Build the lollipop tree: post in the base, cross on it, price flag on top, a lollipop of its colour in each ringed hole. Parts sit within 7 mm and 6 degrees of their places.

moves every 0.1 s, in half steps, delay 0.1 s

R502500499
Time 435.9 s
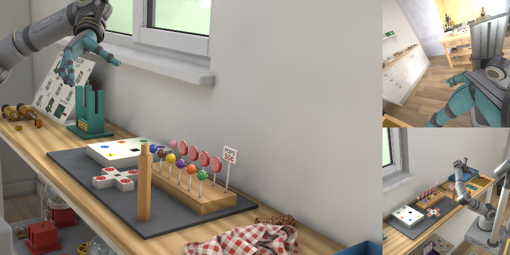C515 R452537481561551439421528445080t513490603i518589604m503590605e377547534

B503503498
B512510494
B524520489
B535528484
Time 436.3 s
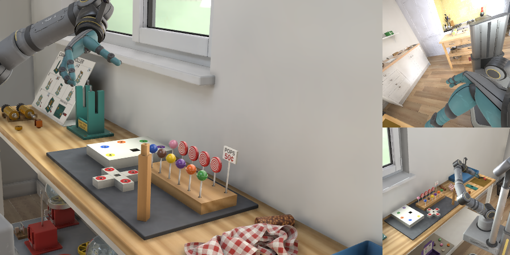C515 R452537483560551438421528446080t513490603i518589604m503590605e377547536

B542534481
B546537479
B545537479
B541533480
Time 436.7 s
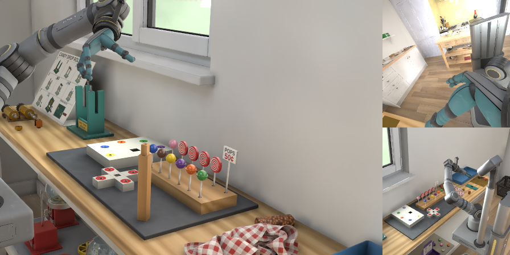C515 R457537501556551435418528451080t513490603i518589604m503590605e385547556

B533527484
B523518489
B511509495
hold
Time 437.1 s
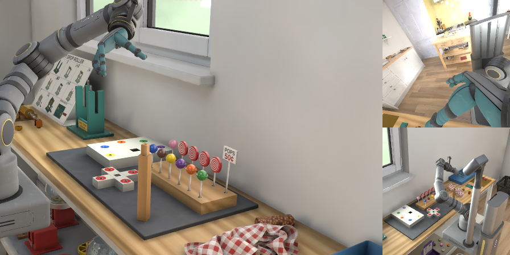C515 R462537514554551432416528454080t513490603i518589604m503590605e392547573

hold
hold
hold
hold
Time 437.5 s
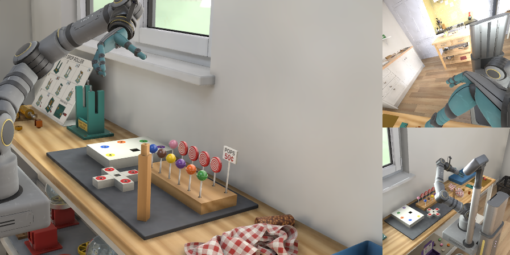C515 R461537513554551433416528454080t513490603i518589604m503590605e393547574

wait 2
Re511516507
Re521528512
R506504498498496501500t500505501i500495501m500495500
R511512494497488503500t500510501i500490501m500489500
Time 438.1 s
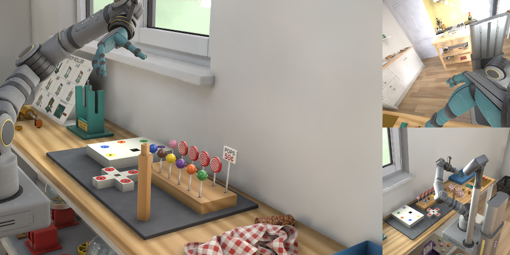C515 R461537513554551433416528454080t513490603i518589604m503589605e394549575

R518520491496476506500t500511501i500488501m500488500
R525528487494464508500t500513500i500488500m500488500
R527534486493458509500t500511500i500489500m500488500
R527536486493454511500t500508500i500496500m500497500
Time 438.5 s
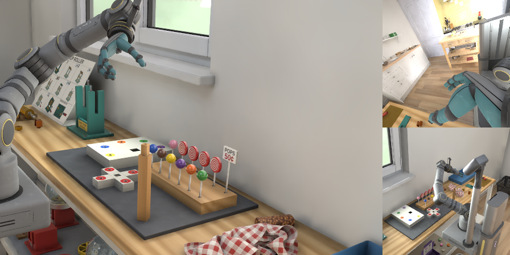C515 R464540512561551439422524443058t513504605i518574606m503575605e392551576

R525536487491452512500t500502500m500499500
R525534487491452512500t500503500i500499500m500499500
R522534486491452512500t501516498i500489499m500493499
R519534487491452512500t500501500i500499500m500498500
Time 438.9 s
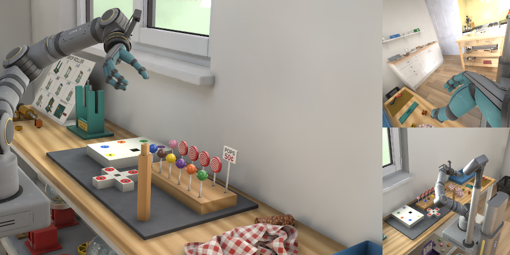C515 R469546510571553454438517423049t513509605i518570606m503571605e384551577

R517534488491452512500t500498500i500501500m500499500
R515534488491450510500i500504500
R514532486493450509500
R512532487493452511500
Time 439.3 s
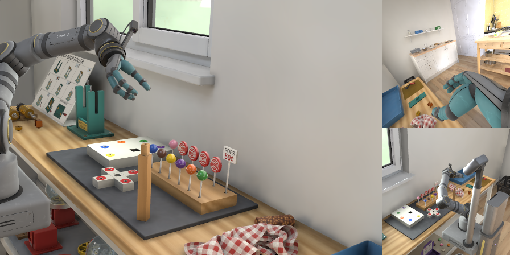C515 R472552509578556472460509409045t513511604i518569605m503569605e376548576

R511532488491452512500
R511534488491452512500
R509534488491452512500
R509534488491452512500
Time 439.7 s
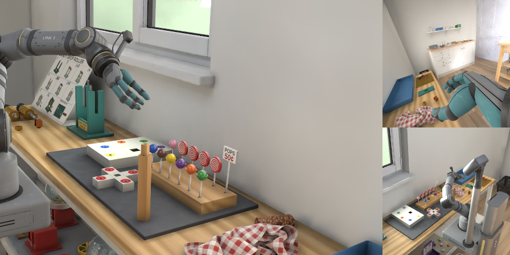C515 R473557508580560491486504401046t513510604i518569605m503569605e368542570

R507534491491452512500
R507534491491452512500
R506534492491452512500
R505534490493452511500
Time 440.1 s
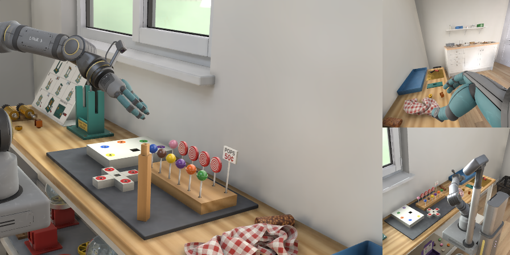C515 R474562507576565509513499401046t513510604i518569605m503569605e362534560

R504534492493452509500
R504536492491452512500
R504536492491452512500
R504536492491452512500
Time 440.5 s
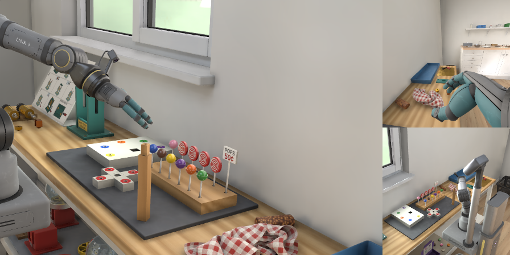C515 R474568506567570525539496408046t513510604i518569605m503569605e358526545

R502538495491452512500
R502538495491452512500
R501540496491452512500
R501542496491452512500
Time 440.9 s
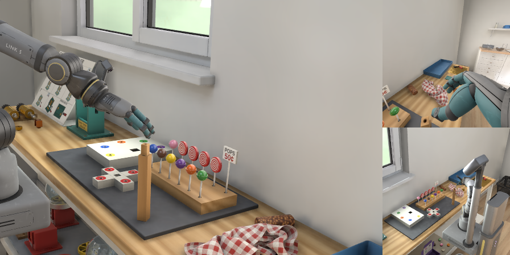C515 R474573506554575538562495422046t513510604i518569605m503569605e357521527

R499542498491452512500
R500544500491450512500
R499546503491450512500
R500548506491452512500
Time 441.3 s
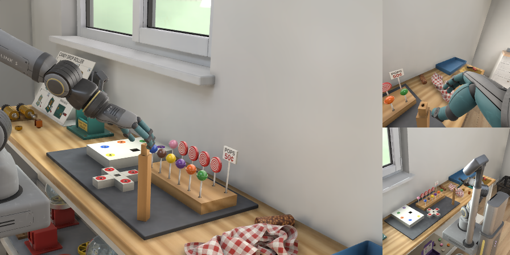C515 R473580506538580547581497441046t513510604i518569605m503569605e359521511

R501546508491456510500
R503542514493462509500
R503530514494472506500
R503518509
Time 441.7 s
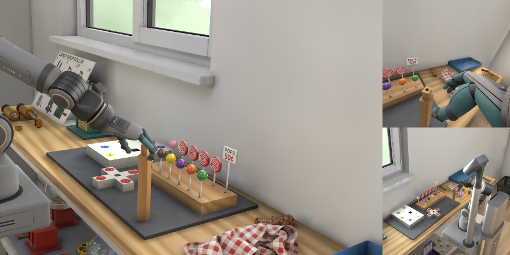C515 R472587507521583551593499462046t513510604i518569605m503569605e364522499

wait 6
R503500501
hold
hold
hold
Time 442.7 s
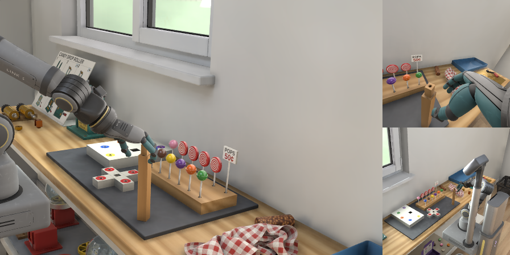C515 R472589508518584551594500467046t513510604i518569605m503569605e366522497

R505510513500498500500
R506522523
R510528533
R511530532
R511528532
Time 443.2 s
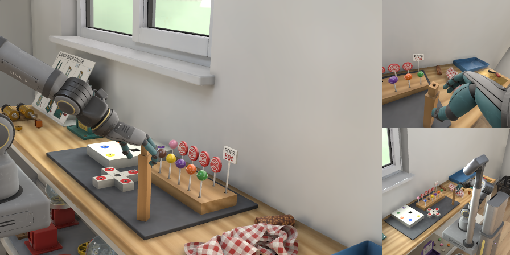C515 R473591510518584551595500467046t513510604i518569605m503569605e368522497

R510524528
R507516521
hold
hold
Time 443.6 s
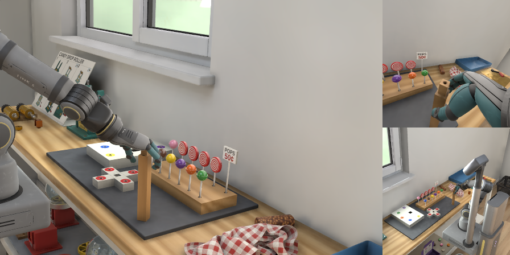C515 R475595515518584551595500468046t513510604i518569605m503569605e371522497

Rt500504500i500497500m500497500
Rt500506500i500495500m500495500
Ri500495500m500495500
Rt500505500i500495500m500495500
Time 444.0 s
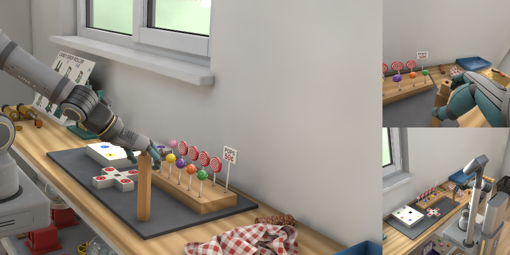C515 R475596516518584551595500468041t513513605i518567605m503567605e372522497

Rt500504500i500495500m500495500
Rt500504500i500495500m500495500
Rt500504500i500495500m500495500
Rt500504500i500495500m500495500
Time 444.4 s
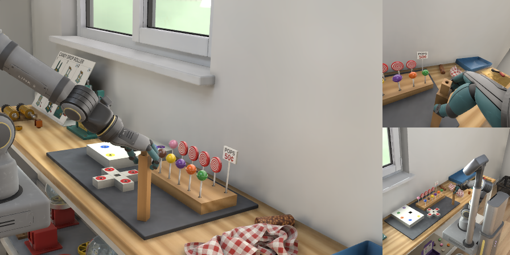C515 R475596516518584551595500468030t513518605i518560605m504561605e372522497

Rt500504500i500495500m500495500
Rt500504500i500495500m500495500
Rt499500500i500495500m500495500
Rt500504499i500498499m500500499
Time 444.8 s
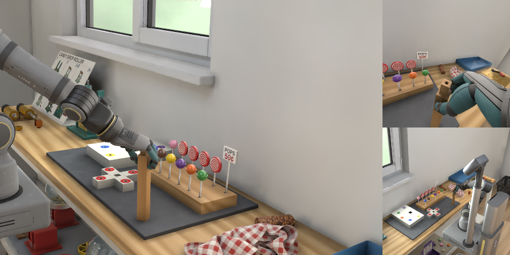C515 R475596516518584551595500468022t513521605i518555606m504555605e372522497

Rt500509498i500497499m500499499
Rt501514497i500495498m500499499
R501498502t501512497m500497499
R501482504i499492498m500495499
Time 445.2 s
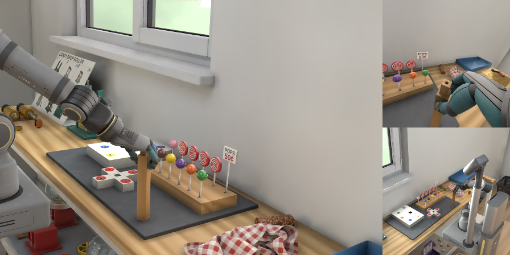C515 R475596516518584551595500468020t513522605i518555605m503555605e372522497

R500464511500496500500
R496448536500492500500
R489442563500486500500
R483444595500480500500
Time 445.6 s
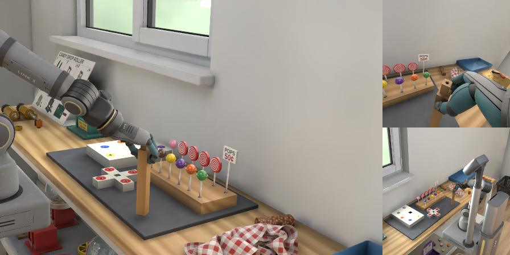C515 R474592518517584551595500469019t513522604i517554605m503555606e370521499

R480450617500474500500
R479458631501470502500
R477464638501466502500
R476470642501464502500
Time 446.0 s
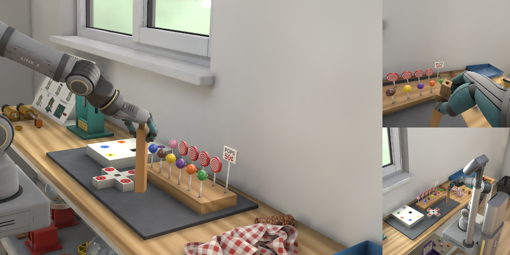C515 R471583534511585552598500481019t513522604i517554605m503555606e367521502

R476474642502462499500
R479478643502460499500
R479482643502460499500
R479486643500460500500
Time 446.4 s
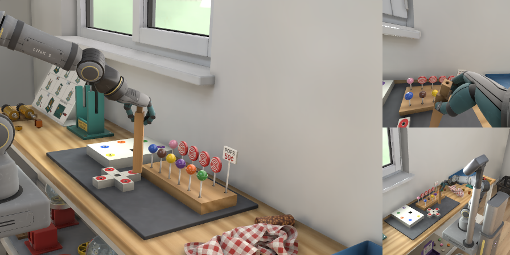C515 R467579557499585553600500501019t513522604i517554605m503555606e370520504

R479488643500460500500
R480492645502460499500
R480496645502460499500
R481500645502462499500
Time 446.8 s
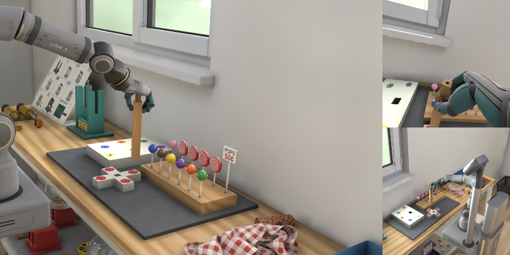C515 R463577580488585552597500523019t513522604i517554605m503555606e379518510

R481504645502464499500
R483508644502466499500
R483514644502468499500
R486524634500472500500
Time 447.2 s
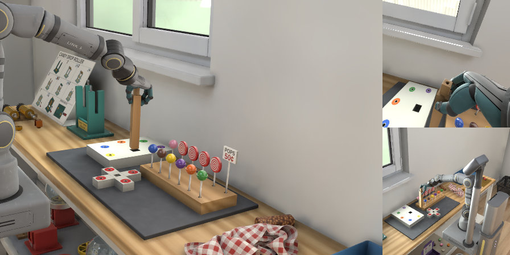C515 R460577603477585548590500543019t513522604i517554605m503555606e387517523

R487532619500476500500
R492538586503484501500e523524577
R496538554503490501500
R501528525
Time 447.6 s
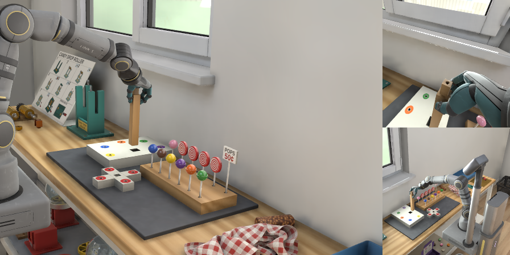C515 R457582623470585544583501555019t513522604i517554605m503555606e392521539

hold
hold
hold
hold
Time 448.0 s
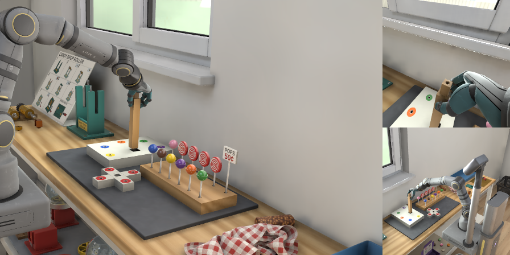C515 R457585626469584544582500557019t513522604i517554605m503555606e393522543

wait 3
R501498497
hold
hold
R501502497499498498500
R501506497501496496500
R504510499500496494500
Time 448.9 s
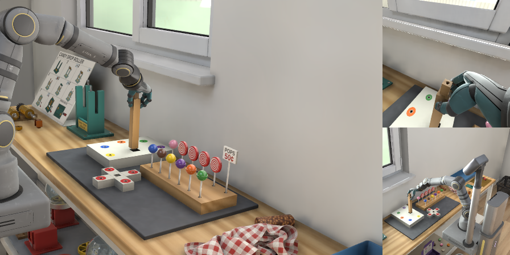C515 R457586626470584544582500557019t513522604i517554605m503555606e393522542

R504512499
R502518499
R502524499
R502530499
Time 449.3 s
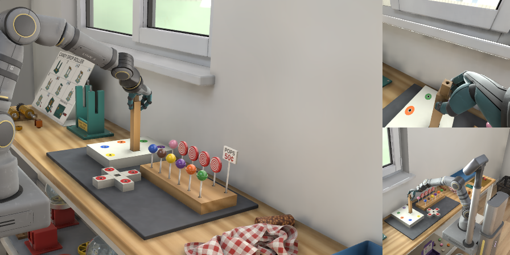C515 R457588626471585544581498558019t513522604i517554605m503555606e394522543

R502534499
R501526497
hold
hold
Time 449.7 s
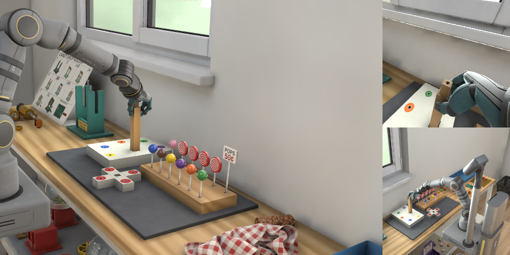C515 R457593626471585544581498558019t513522604i517554605m503555606e395523544

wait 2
R500500500t500508498i500495498m500497498
Rt500503500i500498500m500499500
Rt500499500i500501500m500501500
Rt500499500i500501500m500502500
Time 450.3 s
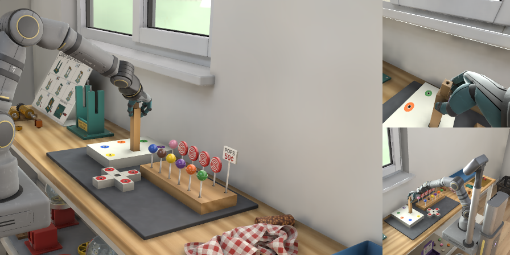C515 R457593626471585544581498558020t513522605i517555605m503555605e395523544

Rt500498500i500502500m500502500
Rt500498500i500503500m500503500
Rt500495500i500506500m500506500
Rt500493500i500509500m500509500
hold
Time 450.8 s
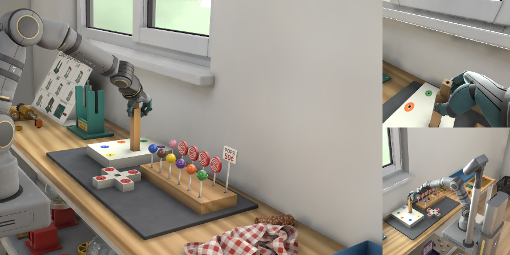C515 R457593626471585544581498558027t513519605i517559606m503559606e395523544

hold
hold
hold
R503496497t500498500i500501500m500501500
R511484483t500494500i500506500m500506500
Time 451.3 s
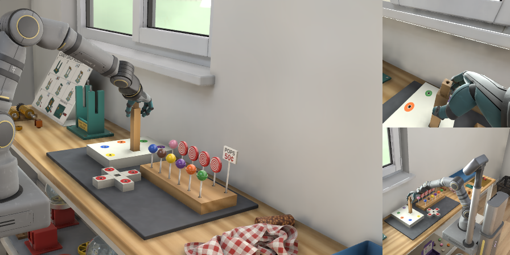C515 R457593626471585544581498558040t513513605i517566606m503566606e395523544

R522470467
R529462445
R533464427
R526484401
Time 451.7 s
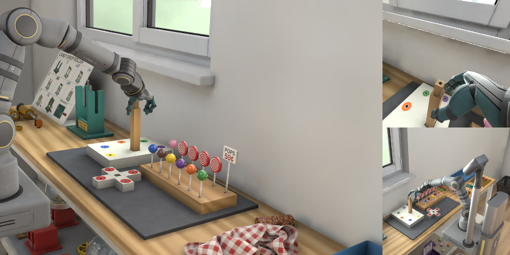C515 R460590622471585544581498558051t513508605i517571606m503571606e395522542

R519506381
R511528369499500503500
R501546366
R495560368
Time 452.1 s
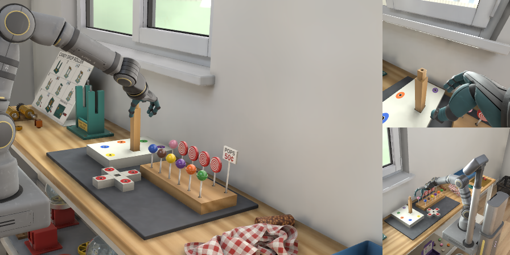C515 R463589605471585544581498558052t513507605i517572606m503572606e394520534

R489570372
R485578376
R481584381499500503500
R479588388
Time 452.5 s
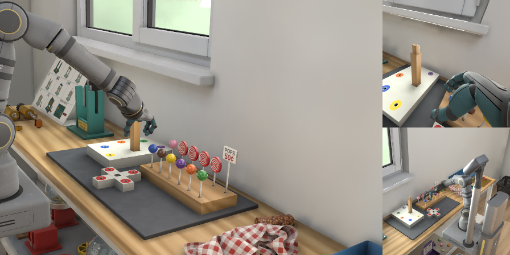C515 R462600584470585544581499558052t513507605i517572606m503572606e393519529

R479592399
R479586423
R483572447
R489548470
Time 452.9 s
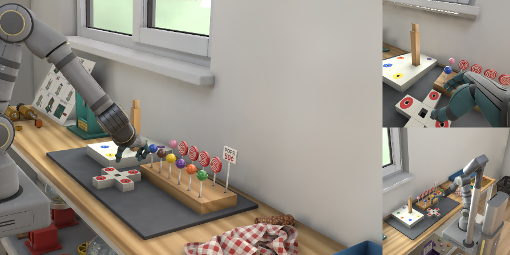C515 R458614567470585544581499558052t513507605i517572606m503572606e398520530

hold
hold
hold
hold
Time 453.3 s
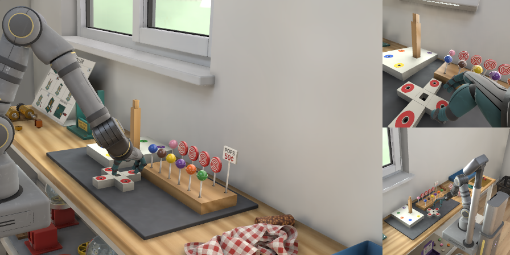C515 R457620564470585543581500558052t513507605i517572606m503572606e402522532

R500500500
hold
R497508503500502500500
R494520508
R492532513501502502500e516512526
R492536513
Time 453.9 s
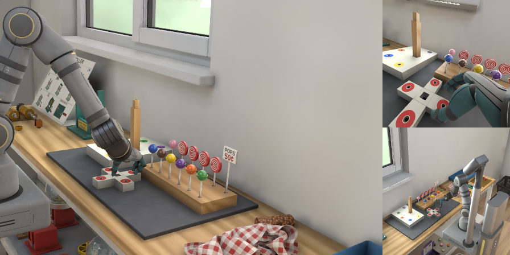C515 R456621564470585543582500558052t513507605i517572606m503572606e403522532

R492538513
R493536511
R494528508
R498518505
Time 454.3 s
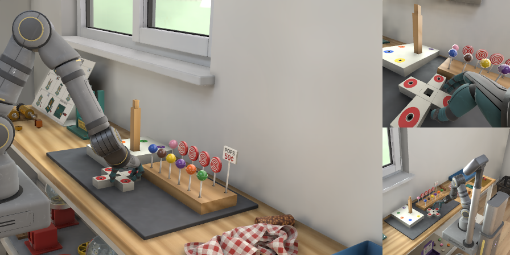C515 R455627566469585544582500557052t513507605i517572606m503572606e406525537

hold
hold
R500500500t500505500i500496500m500495500
hold
